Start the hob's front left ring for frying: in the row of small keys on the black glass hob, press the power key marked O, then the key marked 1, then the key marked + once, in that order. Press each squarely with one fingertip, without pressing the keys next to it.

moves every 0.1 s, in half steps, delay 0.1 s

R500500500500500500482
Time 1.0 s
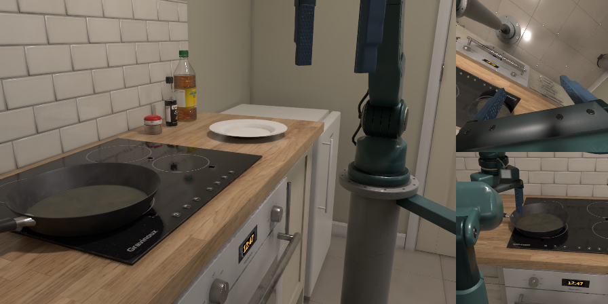C517 R530511367500600500536500407110

R490506510500504500500
R472516526500510500463
R451528543500516500500
R437538556500522500473
R430544564500526500500
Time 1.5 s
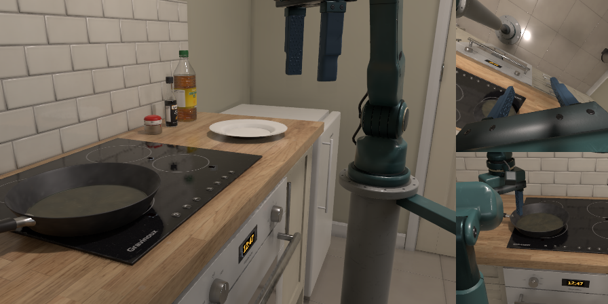C517 R522516375500600500526500403056

R429546566500526500481
R427548565502524501500
R427550565502526501482
R430552564503526502500
R431552562503526502482
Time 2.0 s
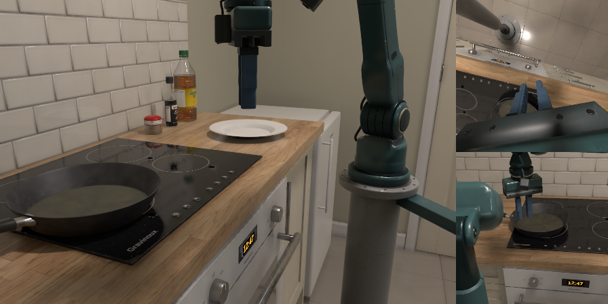C517 R503528391500600501503501400019

R431554562504526500500
R434556561504526500500
R434560561504526500500
R435564560504524500500
R439568555504524500500
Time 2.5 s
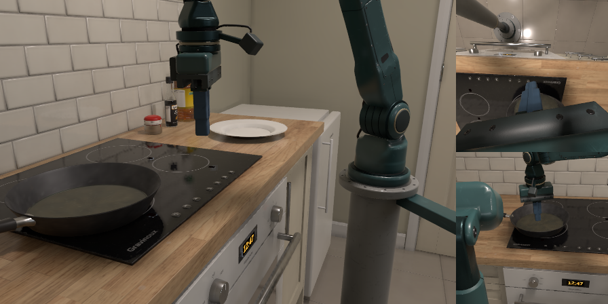C517 R486543407501600504481504402000

R443574553505526498500
R454574545505524498500
R465572533507522499500
R479560521504516500500
R490546510504510500500
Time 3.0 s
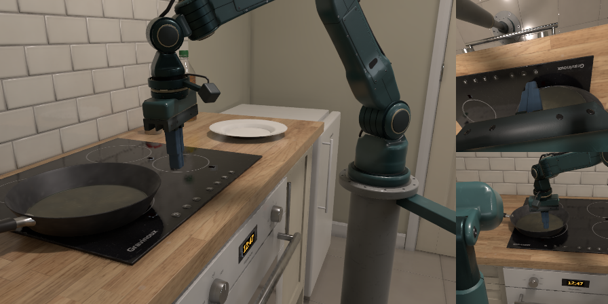C517 R476561417504600509462509408000

R498526503503506499500
R500510500
hold
hold
R501520498
R502542497
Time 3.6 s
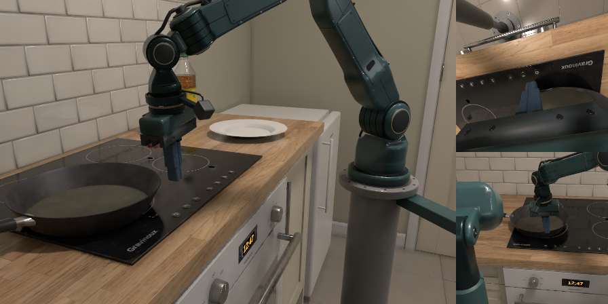C517 R475565418504599510460511409000

R504558497
R503560499
R500554500
R500542500
R500530500
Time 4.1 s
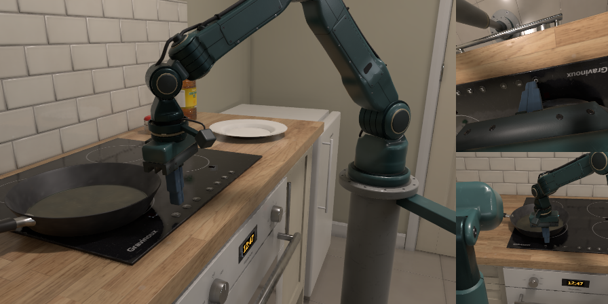C517 R476578417505599510460511409000

R500522500
R500514500
hold
R500494500
R500480500
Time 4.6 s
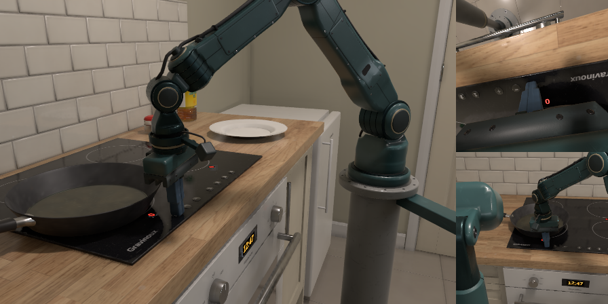C517 R476582417504599510460510409000

R500480500
R500490500
hold
hold
hold
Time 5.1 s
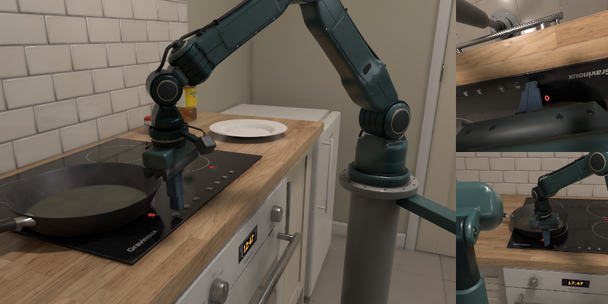C517 R476579417504599510460511409000

R513494526
R524488555
R537488582
R542494597
R548500607
R546506601
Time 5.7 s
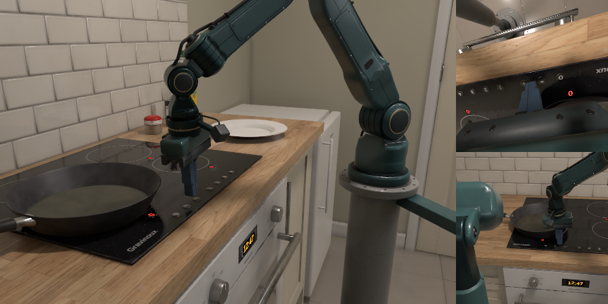C517 R484577435504599509460510409000

R536514575
R523520549
R510522524
R502520508
R500516500
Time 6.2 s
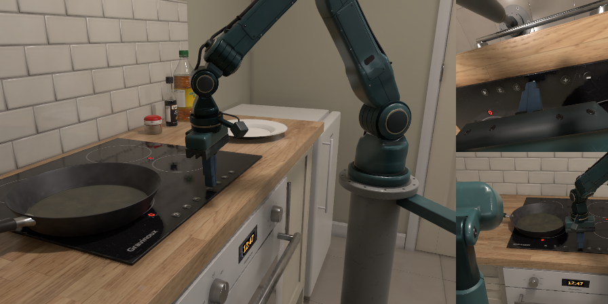C517 R490581449504599509460510409000

hold
R500494500
R500480500
R498480499
hold
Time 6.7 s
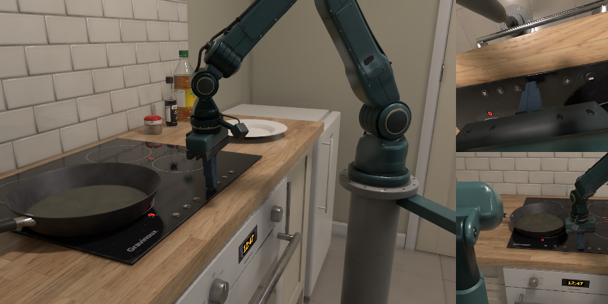C517 R490579449504599510460510409000

hold
hold
R494492483
R484486463
R477492443
R473502437
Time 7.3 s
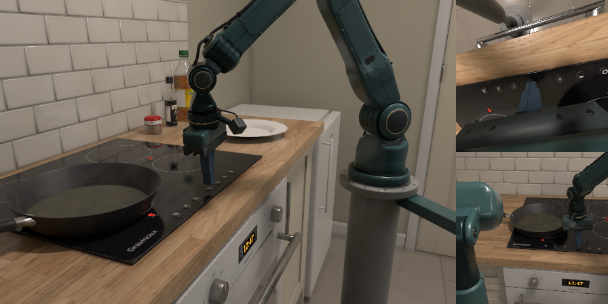C517 R488577444504599510460511409000

R477512451
R486520472
R495524488
R498520495
R498514499
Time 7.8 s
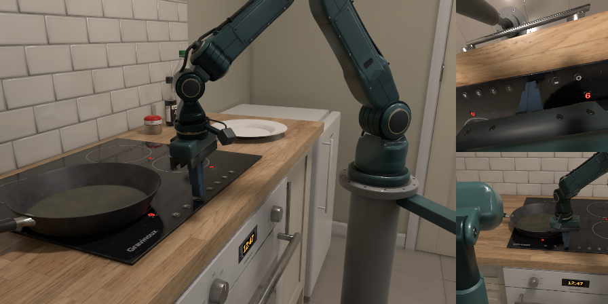C517 R484581436505599510460511409000

hold
R500494500
R500480500
R500480500
hold
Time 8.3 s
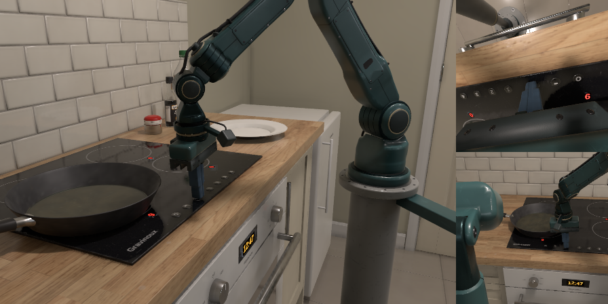C517 R484579435504599510460511409000

hold
hold
R501470498497500501500
R504440497495500502540
R510416494494500503540
R519408490494500503540
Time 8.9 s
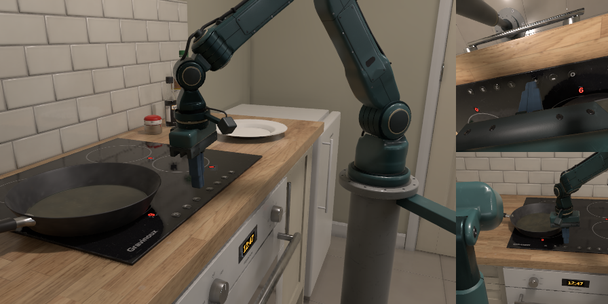C517 R485571435504600507460508409000

R532404484491500504540
R538410480491500504540
R538430482494500503540
R531450485496500500540
R517476494498500499535
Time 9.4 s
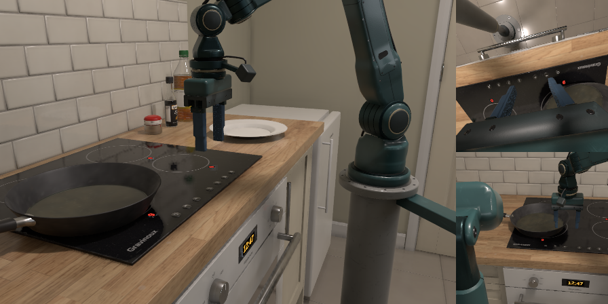C517 R493550431500600501459501409086

hold
R500500500
hold
hold
hold
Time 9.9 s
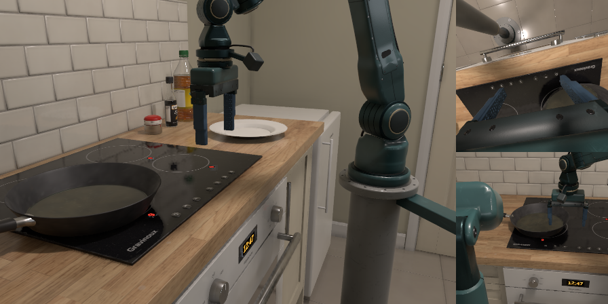C517 R494548430500600500460500409110

hold
hold
hold
hold
hold
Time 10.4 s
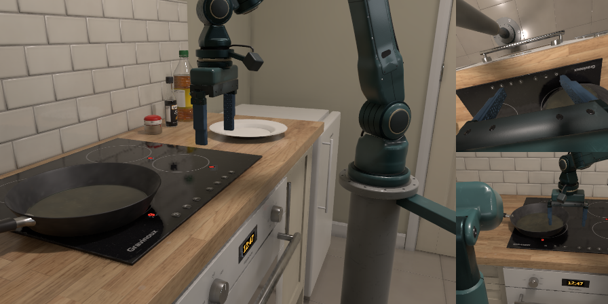C517 R494548430500600500460500409110

done
